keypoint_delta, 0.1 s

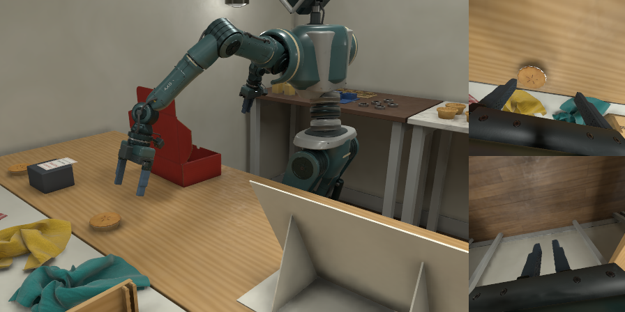R 52 446 1979, -24 95 19, -64 0 -77, 22. L -300 467 1113, -24 94 -25, 69 -1 -72, 109. Base. Camera 586, 0 32 95, 100 1 0

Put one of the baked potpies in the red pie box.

L456520495499500501499500501 B500500500
